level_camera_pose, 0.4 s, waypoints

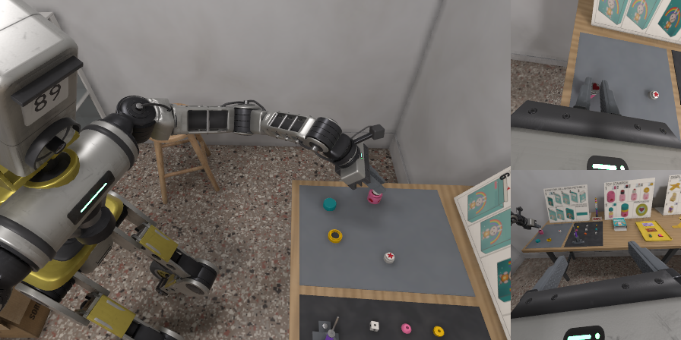R -324 405 19, 96 29 -2, 2 -13 -99, 110. L 266 623 494, 69 71 -13, -18 0 -98, 16. Base. Camera 691, -4 74 67, 100 6 0
R419601255596529498502487401110 L566656373569571487482500402016 B500500500

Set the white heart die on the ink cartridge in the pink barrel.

L567658375569571487482500402012
